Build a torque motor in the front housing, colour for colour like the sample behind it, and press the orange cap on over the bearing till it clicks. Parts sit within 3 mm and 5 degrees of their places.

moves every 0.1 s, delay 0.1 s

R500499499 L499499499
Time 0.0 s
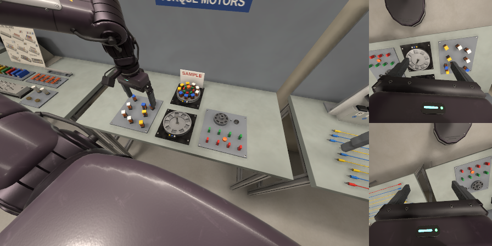C556 R617579276500600500411500546110e603498202 L453594341500600500412500547110e402499289 E528555

R499502499 L499502499
R499510498e500509502 L500509498e502509502
R500518498e500518502 L500518498e502518502
R500522499e500522502 L500522499e501522502
R500521500e501521502 L499522500e501521503
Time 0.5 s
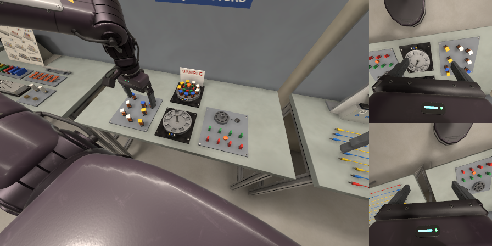C556 R617580276500600500411500546110e603497202 L453595341500600500412500547110e402498290 E528555

R499519499e500520502 L499519499e501520501
R499512498e499515502 L499512498e502515499
hold
hold
L500499499
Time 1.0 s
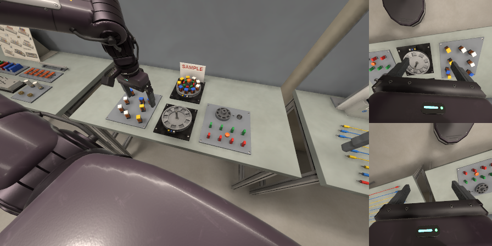C556 R617579276500600500411500546110e603498202 L453594341500600500412500547110e402499289 E528555

hold
hold
B501502501
B503510507
B506522517
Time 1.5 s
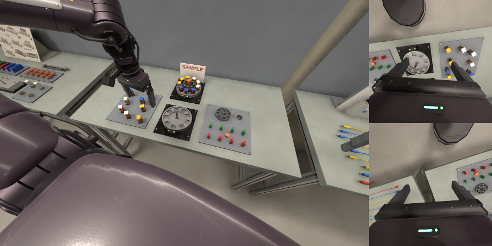C555 R617579276500600500411499546110e602498203 L452594341500600500412500547110e401499290 E528555

B509535526
B512545533
B513552537
B514554539
B513553538
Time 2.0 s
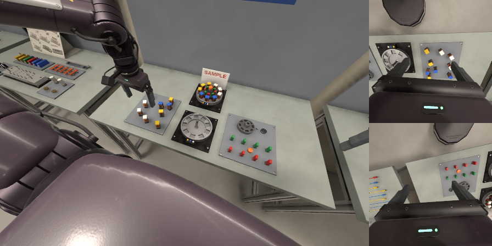C556 R617579276500600500411500546110e603498201 L452594341500600500412500547110e402499289 E528555

B512547535
B510539529
B507527520
B504515511
hold
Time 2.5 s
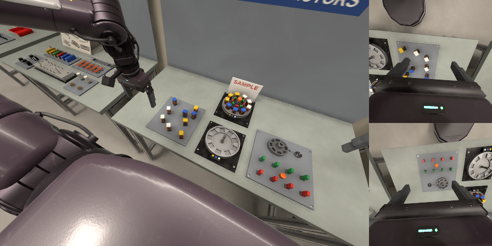C556 R618579275500600500411500546110e606498199 L453594340501600500412501547110e404499288 E528555

hold
hold
hold
hold
hold
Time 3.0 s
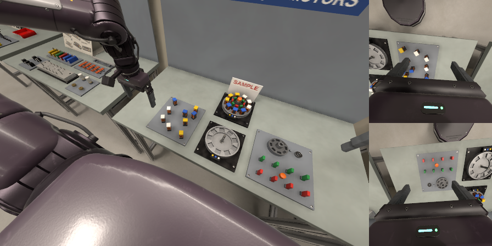C555 R617579276500600500411500546110e603498202 L452594341500600500412500547110e401499290 E528555

hold
hold
hold
hold
E491500
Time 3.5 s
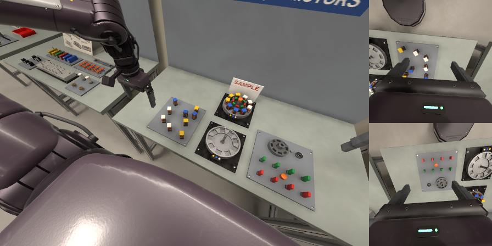C556 R617579276500600500411500546110e603498202 L453594341500600500412500547110e402499290 E528555

E468500
E437500
E413500
E406500
E422500
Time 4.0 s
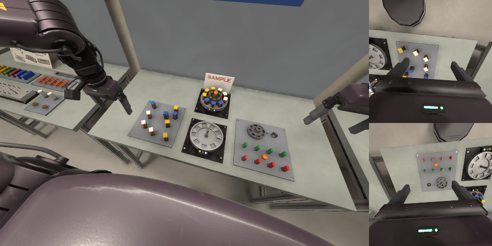C556 R601579306500600500402500521110e607498231 L425594325500600500402500522110e390499262 E513555

E452500
hold
hold
hold
hold
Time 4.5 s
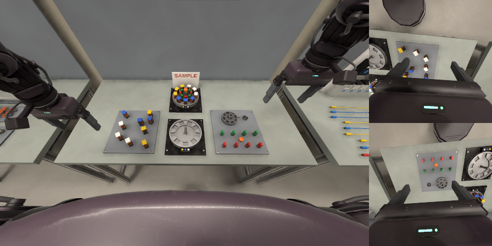C556 R582579327500600500400500499110e605498255 L406594307500600500400500500110e385499238 E500555

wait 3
L499499499
L497499500501499499500
L495499501502497497500
L494498502503497496500
L491498503503496495500
L489499504504495494500
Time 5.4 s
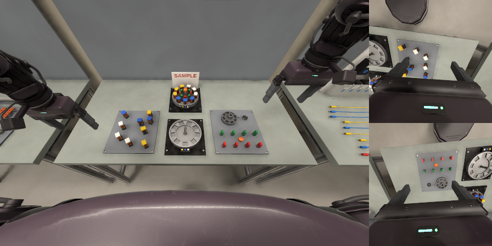C556 R582579327500600500400500499110e605498255 L404594308504600502400504497110e384501235 E500555

L489501505504494493500e487517491
L488501506504494492500e486520491
L487503506505494491500e486523491
L488506506505494490500e486526491
L490509507505495490500e485529493
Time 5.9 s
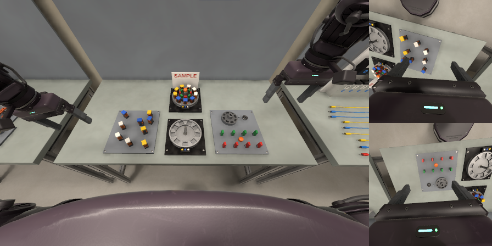C556 R582579327500600500400500499110e605498255 L397595312519597513403521486110e375514228 E500555

L493512508505496489500e485533496
L496514510504496488500e486534499
L500517511504497488500e488535503
L504520513504499488500e489538508
L510521516504501488500e490540513
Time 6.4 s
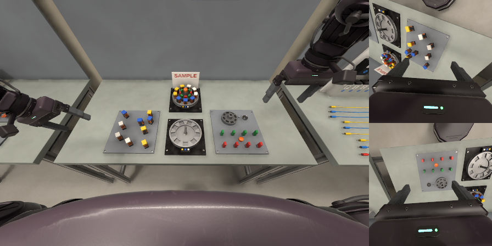C556 R582579327500600500400500499110e605498255 L395603318539589522412543482110e369533227 E500555

L515522518503503489500e492539519
L520522520503504490500e495537524
L525522522502506492500
L529519524502508493500
L531519523502509495500e503522536
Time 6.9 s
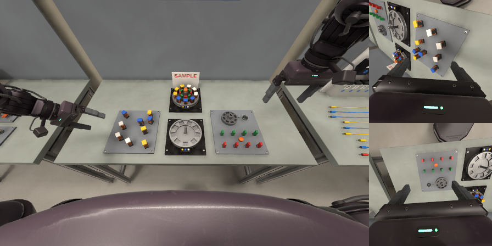C556 R582579327500600500400500499110e605498255 L403614328556580523420559490110e366548237 E500555

L532516523502510498500e507515538
L531511524503511500500e508508542
L529509523502511503500e512503542
L526506523503512505500e514499543
L521505522503512507500e516493542
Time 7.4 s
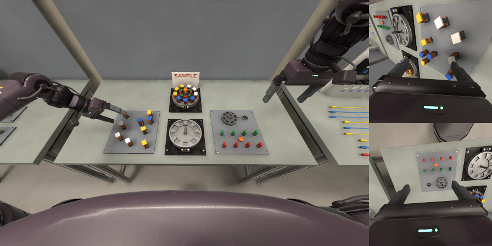C556 R582579327500600500400500499110e605498255 L421623343562577512422561510110e372555262 E500555

L516503522503512510500e519485541
L510500520503512512500e520480538
L504499517503511513500e521479533
Re498499503 L498498514502511514500e523478530
L493498512501510515500e525475528
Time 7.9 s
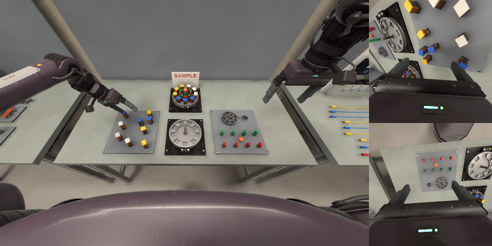C556 R582580327500600500400500499110e605499254 L426625354547588503416544532110e382546280 E500555

L487496511501509516500e524477523
L484492510501508515500e523479520
L482492508501507515500e522481517
L482491507501506514500e521481514
L482489507501504512500e520483512
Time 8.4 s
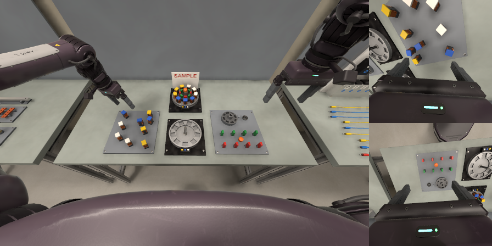C556 R582579326500600500400500499110e605498254 L419622360523597499413521545110e391535288 E500555

L482488507501503511500e518485510
L484488505501503510500e516488509
L487489503501503508500e514491508
L491492502500502506500e512494506
L494494501500501504500
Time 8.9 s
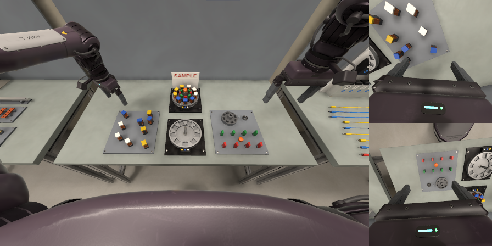C556 R582579326500600500400500499110e605498254 L410616364504600500414503551110e398527291 E500555

L497496500
hold
hold
L500500498
hold
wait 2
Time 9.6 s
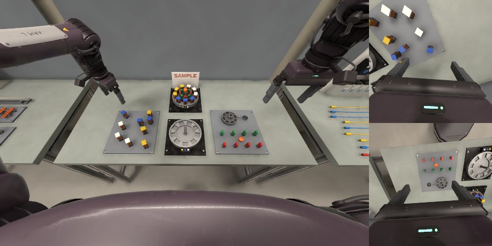C556 R582579326500600500400500499110e605498254 L409615365500600500414500552110e400525292 E500555

L500499497
hold
hold
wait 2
R502499499
R505498499501502501500
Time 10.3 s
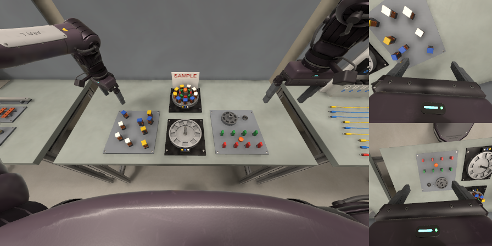C556 R582579326500600500400500499110e605498254 L409614364500600500414500552110e399525292 E500555

R510498498502503502500
R514497497502504502500 L500499498
R518497497503505503500
R521498497503506504500e508506489
R523499496503507504500e508506487
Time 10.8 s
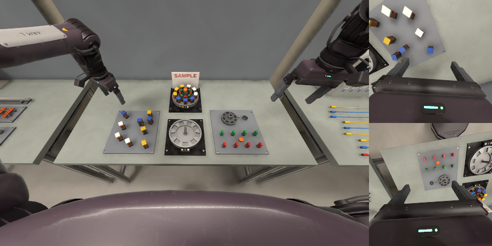C556 R589578326495600504400495506110e609501250 L409614364500600500415500552110e399525292 E500555

R525500495504508505500e511510486
R526503494504508506500e514514484
R526506493504508507500e514517484
R525509492504508508500e515521485
R523513492504508509500e515524486
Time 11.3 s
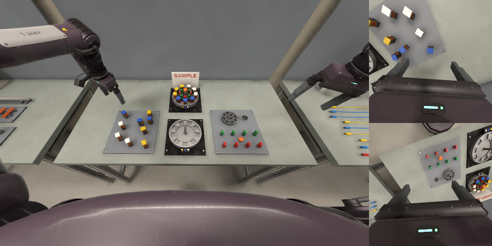C556 R604581323483598513404480521110e618511238 L408614364500600500414500552110e399525292 E500555

R519518493503507510500
R514522494503506511500
R507526496503505512500
R501529498502503512500e513537497
R493532501502501512500e512541502
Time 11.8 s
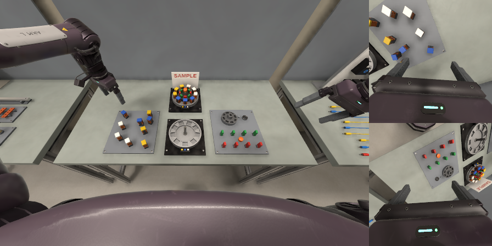C556 R611594322464591521414459529110e625528232 L408614364500600500414500552110e399525292 E500555

R485534504501500512500e509540509
R477534508501498511500e507539513
R469533511501495510500e505541520
R462530514501492509500e501541526
R457528515501491508500e499535530
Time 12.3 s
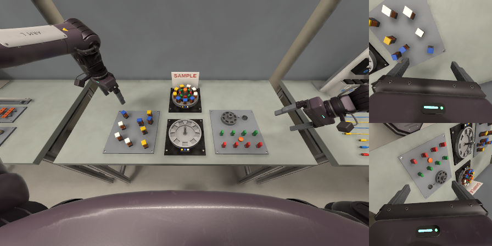C556 R597612328444581519422441523110e628549239 L408614364500600500414500552110e399525292 E500555

R453524517501489506500e495529535
R450519518501487504500e491523539
R449515517501486502500e489517543
R451513515501486500500e486511542
R454509515502485497500e483504543
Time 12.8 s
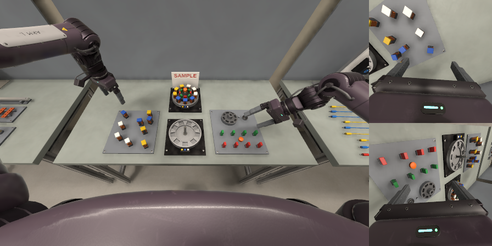C556 R574623336436576507424436506110e625558255 L408614364500600500414500552110e399525291 E500555

R457506514503484495500e481498544
R463503513504485493500e480493540
R470501512504486491500e479487538
R476499512504486490500e477482537
R483497512505487489500e477479532
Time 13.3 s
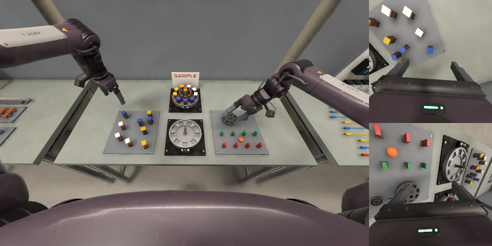C556 R554626344446584494419446479110e616556276 L409615364500600500414500552110e399525291 E500555

R490495513505488487500e477476530
R496494513505489486500e476474526
R502493512505491486500e476474521
R507490512505493486500e479474516
R513490510504494487500e480476513
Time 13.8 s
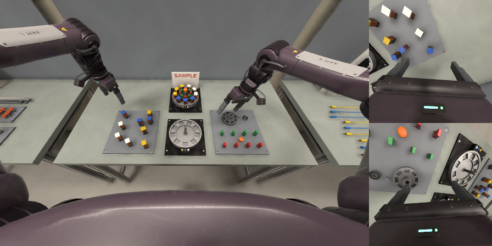C556 R551623352470595493415470458110e605543289 L409614364500600500414500552110e399525291 E500555

R516490509503496487500e481479511
R516490509503497488500e483482509
R516490508503498489500e485484507
R515489507503499491500e487485505
R513490505502499493500e488487504
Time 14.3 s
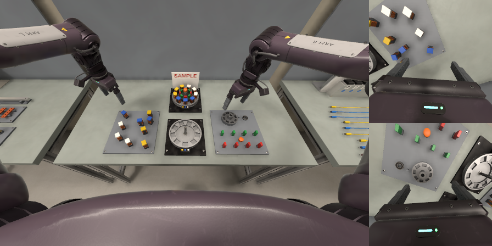C556 R559618357492600497413492451110e597531293 L409614364500600500414500552110e399525291 E500555

R511492503502499494500e490491504
R507494502501500496500e492495503
R504496500501500498500e494497503
hold
hold
